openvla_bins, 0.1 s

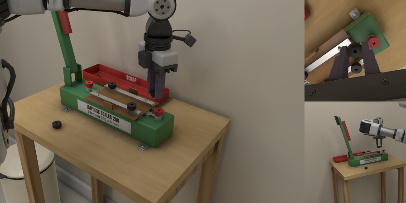R 8 -27 785, -4 87 49, 52 44 -73, 23. Base. Camera 487, 5 -87 -49

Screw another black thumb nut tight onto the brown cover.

124 126 132 129 116 121 1 128 128 128
